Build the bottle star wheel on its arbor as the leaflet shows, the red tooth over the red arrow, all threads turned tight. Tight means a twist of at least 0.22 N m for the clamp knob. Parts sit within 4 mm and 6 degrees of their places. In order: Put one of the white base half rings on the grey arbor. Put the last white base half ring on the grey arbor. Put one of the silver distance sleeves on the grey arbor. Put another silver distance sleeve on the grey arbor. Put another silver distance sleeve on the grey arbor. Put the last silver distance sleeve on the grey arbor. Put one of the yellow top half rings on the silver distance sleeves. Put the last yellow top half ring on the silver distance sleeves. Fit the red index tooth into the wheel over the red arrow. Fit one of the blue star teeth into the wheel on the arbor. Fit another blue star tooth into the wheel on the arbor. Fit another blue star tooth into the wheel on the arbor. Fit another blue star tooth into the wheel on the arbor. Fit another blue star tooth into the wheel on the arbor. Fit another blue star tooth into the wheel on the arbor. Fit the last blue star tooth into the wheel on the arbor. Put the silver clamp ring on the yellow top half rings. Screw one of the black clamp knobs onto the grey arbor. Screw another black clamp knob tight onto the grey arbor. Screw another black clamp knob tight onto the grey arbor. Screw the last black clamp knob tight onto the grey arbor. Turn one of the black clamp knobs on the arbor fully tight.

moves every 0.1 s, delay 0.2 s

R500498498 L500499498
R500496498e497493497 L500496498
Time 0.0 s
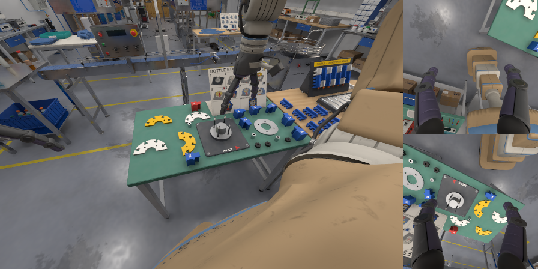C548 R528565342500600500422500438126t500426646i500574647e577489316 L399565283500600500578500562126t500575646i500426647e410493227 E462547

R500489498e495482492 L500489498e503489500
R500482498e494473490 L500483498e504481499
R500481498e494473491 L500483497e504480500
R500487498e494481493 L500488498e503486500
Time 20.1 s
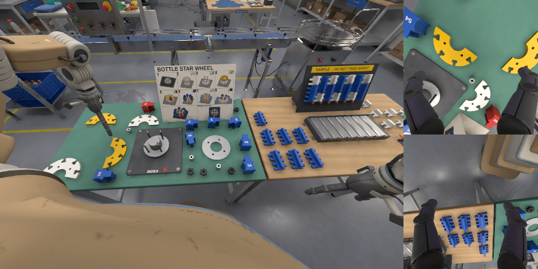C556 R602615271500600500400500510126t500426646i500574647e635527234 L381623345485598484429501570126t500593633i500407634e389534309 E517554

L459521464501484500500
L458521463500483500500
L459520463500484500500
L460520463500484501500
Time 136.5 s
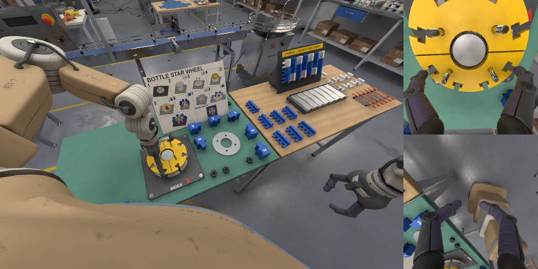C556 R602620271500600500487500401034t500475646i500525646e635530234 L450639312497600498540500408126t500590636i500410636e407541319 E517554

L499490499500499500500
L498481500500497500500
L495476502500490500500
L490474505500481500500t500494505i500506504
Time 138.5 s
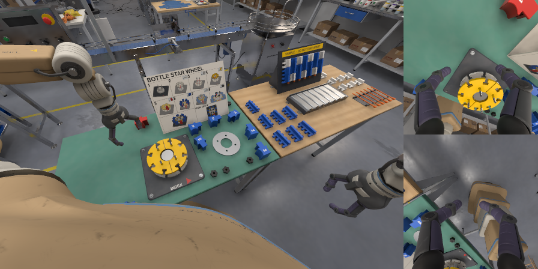C556 R602620271500600500487501401034t500475646i500525646e635530235 L419621330501600500546500589085t500556646i500455647e379532300 E517554

Lt500490500i500505500
Lt500491500i500503500
Lt500491500
Lt500499500i500503500
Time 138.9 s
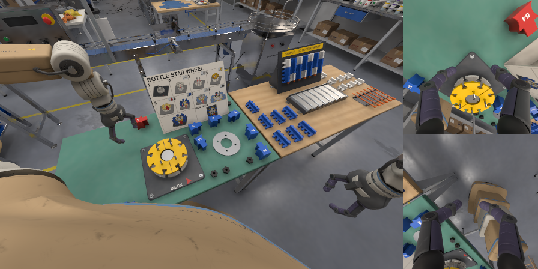C556 R602620271500600500487500401034t500475646i500525646e635530235 L417621331500600500535500594065t500545646i500464647e379533300 E517554

L501498499t500496500i500508499
Lt500499500i500502500
Lt500494499i500506499
Lt500496500i500496501
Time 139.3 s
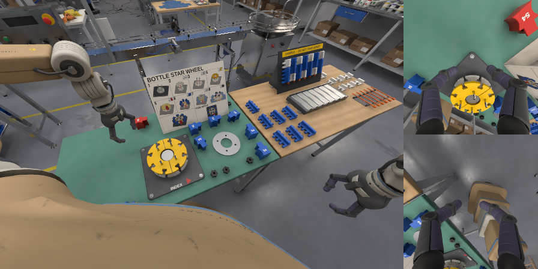C556 R602620271500600500487500401034t500475646i500525646e635530235 L418621331500600500535500594054t500539646i500468647e379533300 E517554

L500499498i500496500
hold
B500500494
B501500480
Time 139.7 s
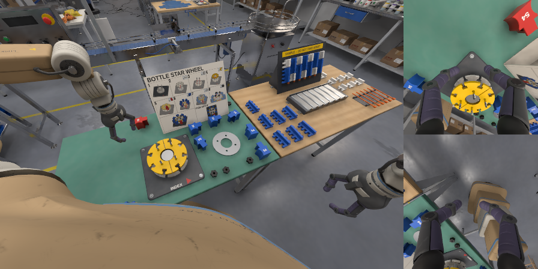C556 R602620271500600500487500401034t500475646i500525646e635530235 L418620331500600500535500594048t500534646i500469647e379533300 E517554

B502500464
B502499453
B502499450
B501500460
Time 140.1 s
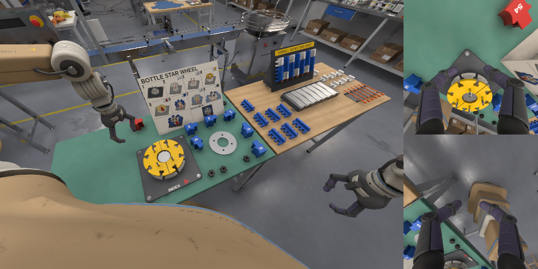C556 R603620271500600500487500401034t500475646i500525646e636530235 L418621331500600500535500594050t500534646i500467646e379533300 E517554

B501500477
hold
hold
hold
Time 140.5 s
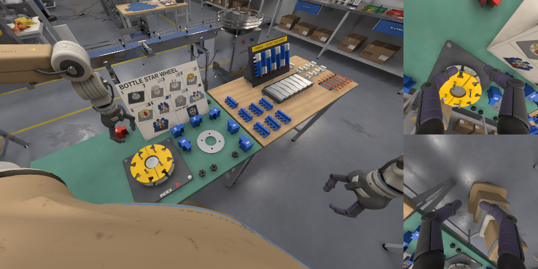C556 R602620271500600501487501401034t500475646i500525646e635530234 L418620330500600500535500594050t500534646i500467646e379533300 E517554

hold
L499499500500499500500
L491503505499493497500
L481507511498486494500
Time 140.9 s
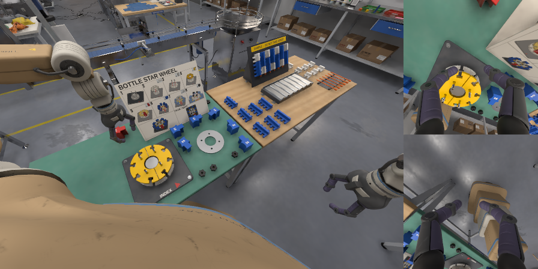C556 R602620271500600500487500401034t500475646i500525646e635530235 L418621331500600500535500594050t500534646i500467646e379533300 E517554

L470511517498479490500
L462515522499473487500
L458517524500470486500
L458517525502469486500
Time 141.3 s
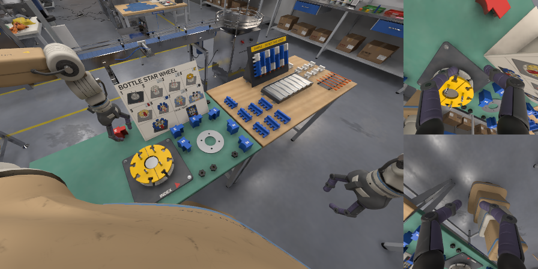C556 R602620271500600500487500401034t500475646i500525646e635530234 L410624335509600498516501599050t500534646i500467646e375535296 E517554

L459516524504469487500
L461515522505471488500
L468512518505476491500
L478507512505483494500
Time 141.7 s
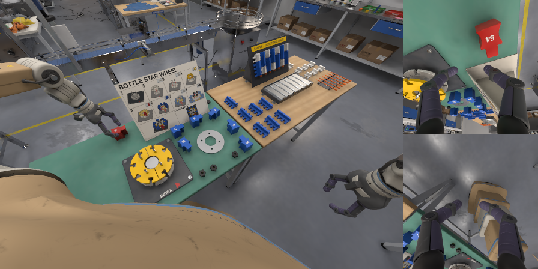C556 R603620271500600500487500401034t500475646i500525646e636530234 L393632346529595508471501596050t500534646i500467646e372540291 E517554

L490503506503491497500
L498500501
hold
hold
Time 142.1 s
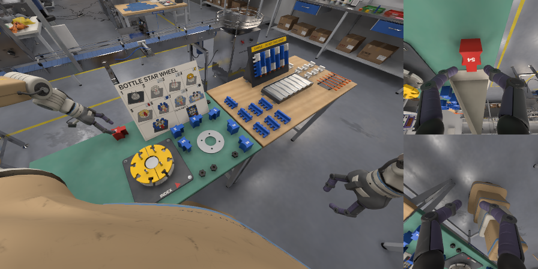C556 R603620271500600500487500401034t500475646i500525646e636530235 L383636352535591521448501585050t500534646i500467646e371544289 E517554

hold
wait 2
L501497499
hold
hold
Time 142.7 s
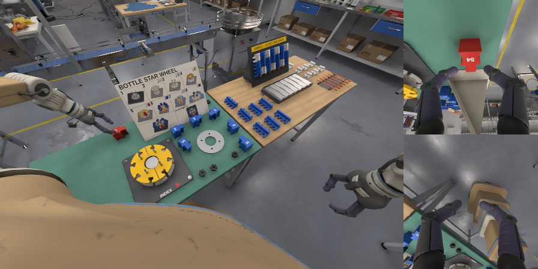C556 R603620271500600500487500401034t500475646i500525646e636530235 L383636353534591521448500585050t500534646i500467646e371544289 E517554

hold
L502506499
L503513499
L502515499
L502513499501500500500
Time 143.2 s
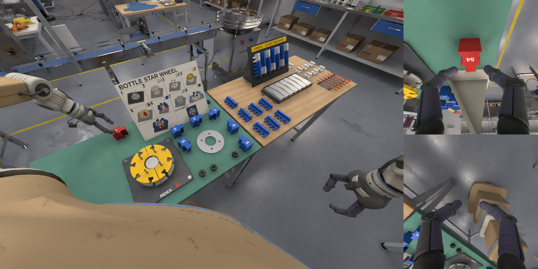C556 R603620271500600500487500401034t500475646i500525646e635530235 L383637353535591521448500585050t500534646i500467646e371544290 E517554

L501512499
L500510499t500494500i500506500
L501506499t500497500i500503500
L501502499t500489498i500516497
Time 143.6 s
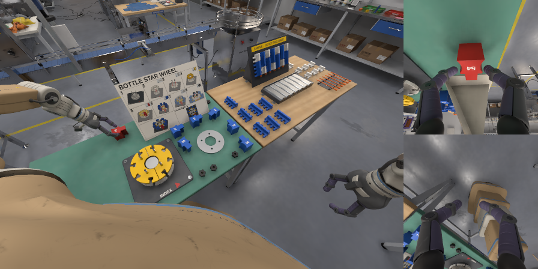C556 R603620271500600500487500401034t500475646i500525646e635530235 L384644353535591521448500585050t500534646i500467646e373547291 E517554

Lt500495500i500505500
Lt500495500i500504500
Lt500493498i500510498
Lt500485494i500523492
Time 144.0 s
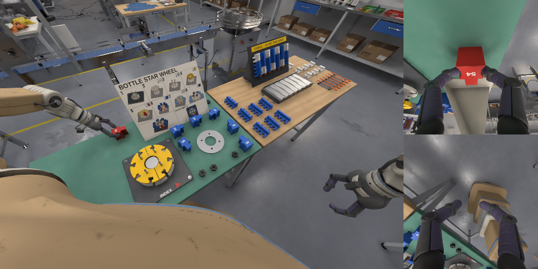C556 R603620271500600500487500401034t500475646i500525646e636530235 L384646353535591522448500585035t500527646i500475646e373548292 E517554

Lt500478491i500532486
Li500532486
Lt500480493i500530488
Lt500487496i500521493
L500497498t500489497i500517495
L501489498500501500500
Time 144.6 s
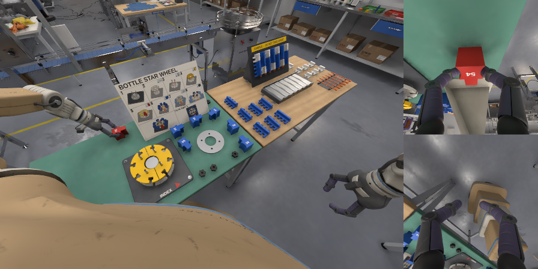C556 R603620271500600500487500401034t500475646i500525646e636530235 L384646353535591522448500585032t500525645i500476646e373548292 E517554

L503481497500504500500
L510478493500514500500
L517478487500525500500t500487496i500519494
L524479482500535500500t500484495i500523492
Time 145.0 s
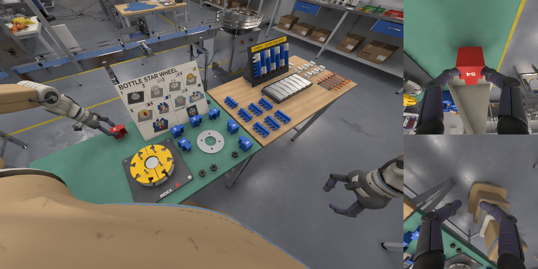C556 R603620271500600500487500401034t500475646i500525646e636530235 L385641352536591520452500588033t500525645i500476646e373546291 E517554

L529479480500542500500t500482494i500526490
L531478478499545500500t500479493i500530488
L532478477499546500500t500477491i500533485
L532478477499546500500t500475490i500536483
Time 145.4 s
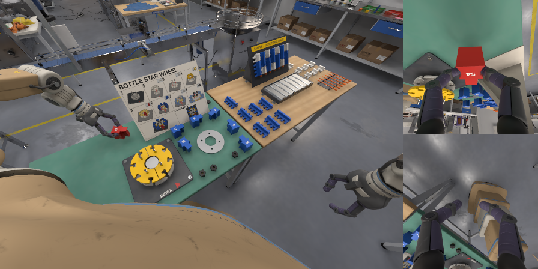C556 R603620271500600500487500401034t500475646i500525646e636530235 L395633344541591500503499600032t500525645i500476646e375542294 E517554

L533478477499547500500
L532478477499546500500
L533478476499546500500
L532479476499545500500
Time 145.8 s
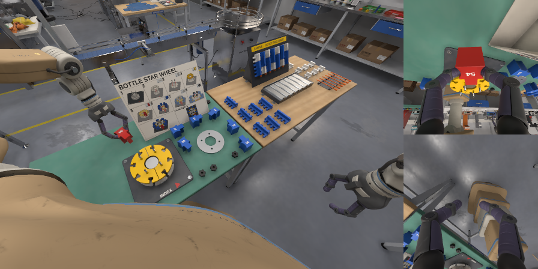C556 R602620271500600500487500401034t500475646i500525646e635530234 L408625335531592474565499576032t500524645i500476646e382536303 E517554

L532481475499546500500e531479518
L533484475499546500500
L532486476499545500500
L532490476499544500500
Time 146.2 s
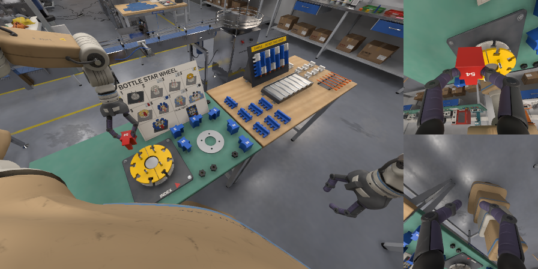C556 R602620271500600500487500401034t500475646i500525646e635530234 L421617325507592460598500518032t500524645i500476646e392527309 E517554

L532493475499545499500
L532496474499545499500e550483512
L531498474499544500500e553482509
L531498474500544500500e555488506
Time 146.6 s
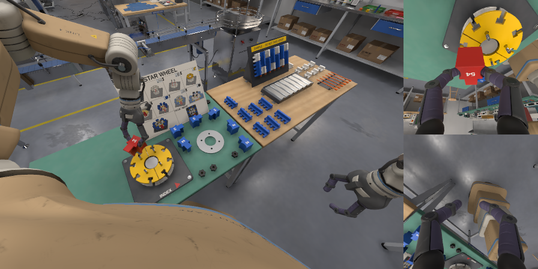C556 R602620271500600500487500401034t500475646i500525646e635530234 L434613315481591464588500453032t500524645i500476646e406521316 E517554

L530498475499544499500e553493502
L530499474499545499500e557494498
L529499474500544500500
L529499474500544500500e562493486
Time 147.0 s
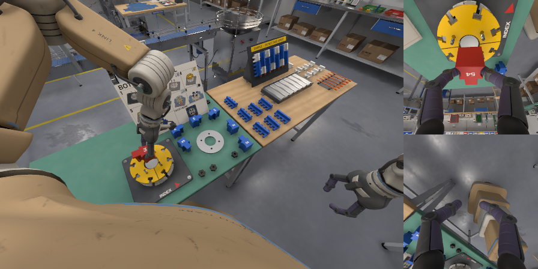C556 R602620271500600500487500401034t500475646i500525646e635530234 L447613305462591484539500408032t500524645i500476646e429515319 E517554

L528499474499544499500e558493480
L526500476499542499500e552496477
L523502479500538500500
L515511486500525500500
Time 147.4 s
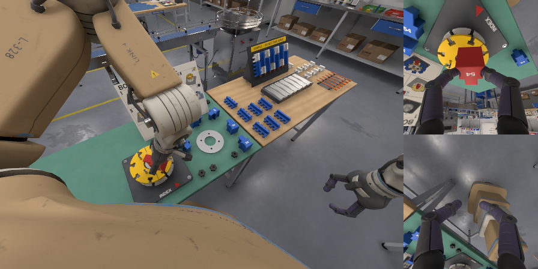C556 R602620271500600500487500401034t500475646i500525646e635530235 L460613296460591511474500404032t500524645i500476646e456512314 E517554

L506519493499511499500
L501523497
L499521499500501500500
L499512499
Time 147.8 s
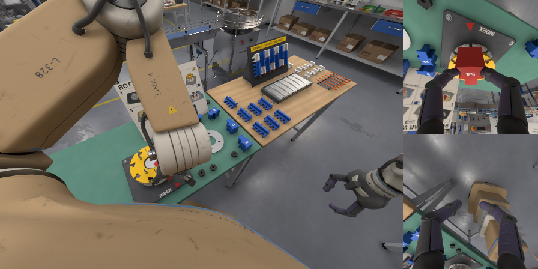C556 R602620271500600500487500401034t500475646i500525646e634530235 L466620291466591522445500417032t500524645i500476646e471517307 E517554

hold
hold
hold
hold
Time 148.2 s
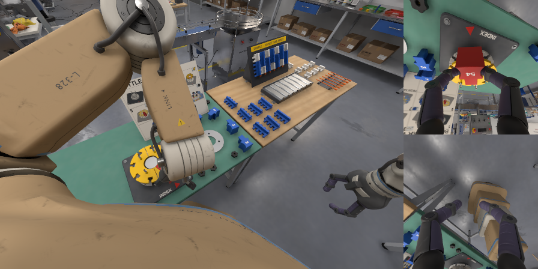C556 R602620271500600500487500401034t500475646i500525646e634530235 L466624291465591523444499417032t500524645i500476646e474523307 E517554

hold
L497499499
L496500499
hold
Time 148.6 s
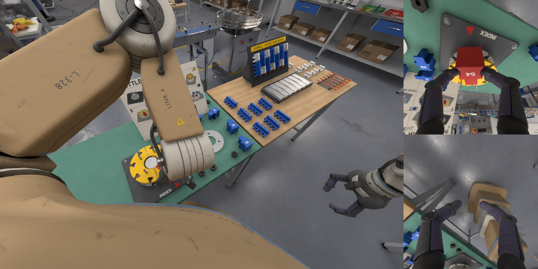C556 R602620271500600500487500401034t500475646i500525646e634530235 L466624291465591523444500417032t500524645i500476646e474522307 E517554

hold
hold
L499501499500500499500
L499504498
L499505498
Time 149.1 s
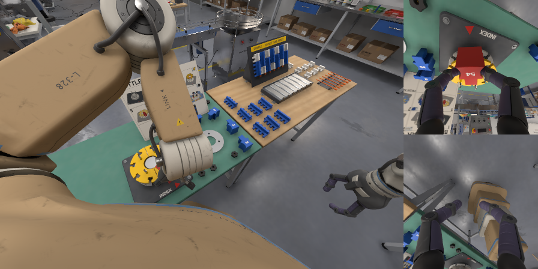C556 R602620271500600500487500401034t500475646i500525646e635530235 L465625291466591523444500417032t500524645i500476646e474523308 E517554

L499506499
L499511500
L498516499
L499518499
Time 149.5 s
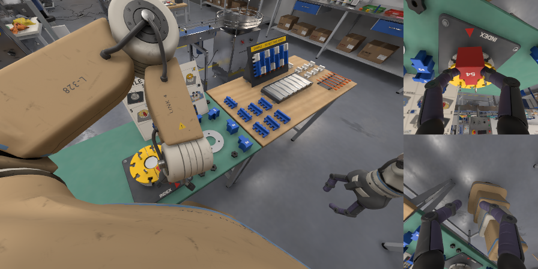C556 R602620271500600500487500401034t500475646i500525646e634530235 L466628291466591523444500417032t500524645i500476646e474525308 E517554

L499519499
L499515499
L499509499
hold
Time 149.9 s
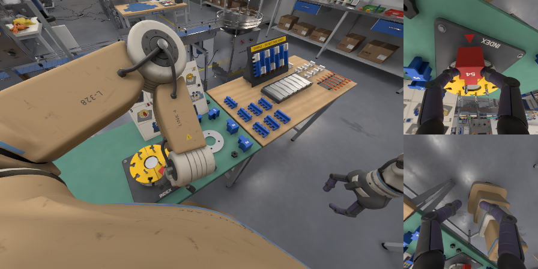C556 R602620271500600500487500401034t500475646i500525646e634530235 L465636291466591523444500417032t500524645i500476646e476533308 E517554

L498500499
hold
hold
Lt500482493i500529488
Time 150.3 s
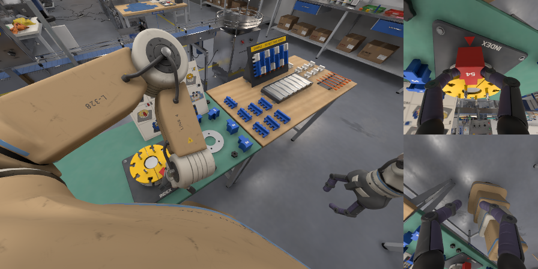C556 R602620271500600500487500401034t500475646i500525646e634530235 L465638291466591523444500417032t500524645i500476646e476535308 E517554

Lt500494498i500510497
Lt500501500i500499500
Lt500503500i500497500
Lt500504500i500495500
Lt500506500i500494500
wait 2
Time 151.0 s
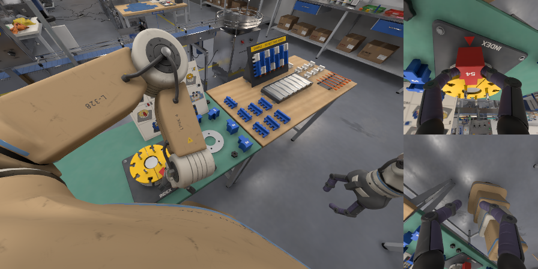C556 R602620271500600500487500401034t500475646i500525646e634530235 L465638291466591523444500417039t500528646i500472646e476535308 E517554

L499498499
L499491499
L499483500
L499479500500499500500
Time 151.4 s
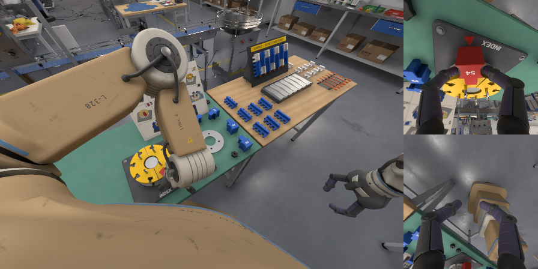C556 R602620271500600500487500401034t500475646i500525646e634530235 L465637291466591523444500417048t500532646i500468646e476534308 E517554

L499479502500495499500
L500486508499485498500
L502493515498474497500t500501501
L503497520498465496500
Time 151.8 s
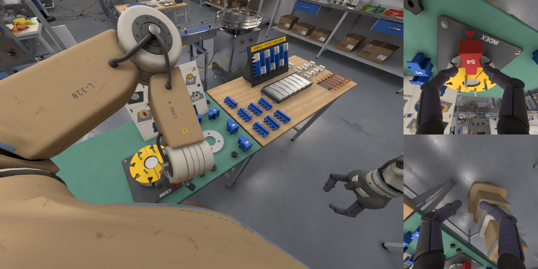C556 R602620271500600500487500401034t500475646i500525646e634530235 L466630292466592522447501415048t500532646i500468646e474528309 E517554

L503499522499460494500t500501500
L503500523500458494500e460498517
L502500523500458494500e464500512
L502500523502458494500
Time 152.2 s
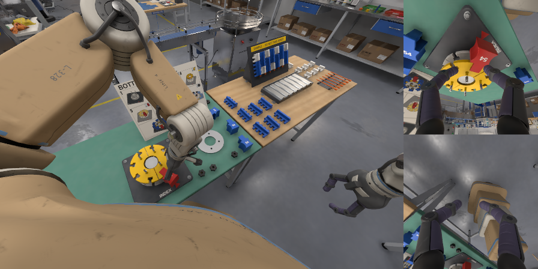C556 R602620271500600500487500401034t500475646i500525646e634530235 L467629299466594503493500400049t500533646i500468646e458525317 E517554

L502500523503458494500
L502501522504458494500
L502501523505458495500
L502500522505458496500
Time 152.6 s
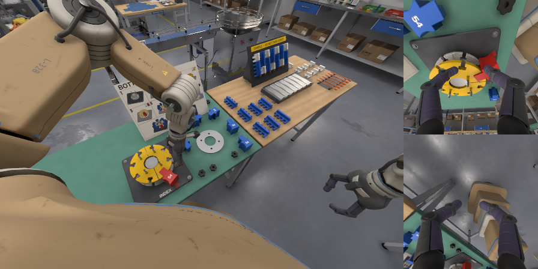C556 R602620271500600500487500401034t500475646i500525646e635530234 L469629309478597486553500415049t500534646i500468646e443526321 E517554

L503501522505458497500
L503502521506458497500
L503502521507458498500
L503503522507458500500
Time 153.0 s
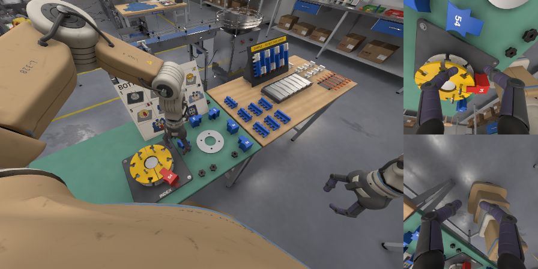C556 R602620271500600500487500401034t500475646i500525646e635530234 L471630319494599484593500464049t500534646i500468646e431530322 E517554

L503505521506459501500
L504507520506458501500
L504508519506460502500
L502507516505468502500e510506501
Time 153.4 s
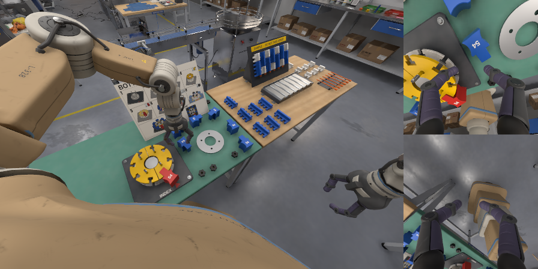C556 R602620271500600500487500401034t500475646i500525646e635530234 L473632329501600492596501527049t500534646i500468646e427534323 E517554

L502504511503477502500e511504501
L501501505502488501500
hold
hold
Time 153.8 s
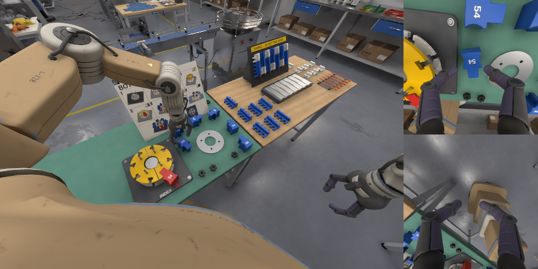C556 R602620271500600500487500401034t500475646i500525646e635530234 L474635336500600499572500569049t500534646i500468646e430538323 E517554

hold
L499507499500500500500
L499515499
L500517499
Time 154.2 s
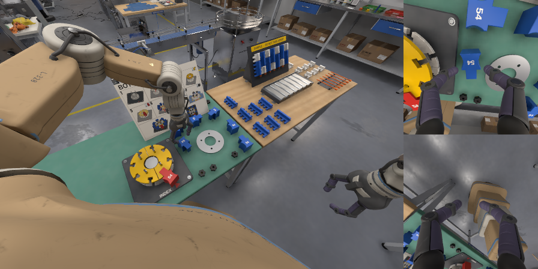C556 R602620270500600500487500401034t500475646i500525646e635530234 L474635337500600500570500571049t500534646i500468646e430538323 E517554

L499514498
L499512498
L499511499t500494500i500505500
L499507500t500498500i500503500
